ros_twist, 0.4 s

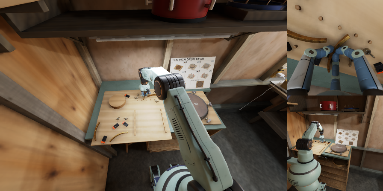R 629 146 23, 0 0 -100, 12 99 0, 4, tips 0 -12 146, 6 6 144, -7 6 144. Base. Head -5 50. Camera 49 203 708, 64 -6 -77, -9 -100 0

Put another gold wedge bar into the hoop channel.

twist: {linear: {x: 0.000, y: -0.001, z: 0.031}, angular: {x: 0.00, y: 0.00, z: 0.00}}
gripper: {position: 0.000}
thumb: {thumb_x: 0.000, thumb_y: 0.003, thumb_z: 0.000}
index: {index_x: -0.003, index_y: 0.000, index_z: 0.002}
middle: {middle_x: 0.000, middle_y: 0.000, middle_z: 0.000}
cmd_vel: {linear: {x: 0.000, y: 0.000}, angular: {z: 0.000}}
head: {pan: 0.00, tilt: 0.00}
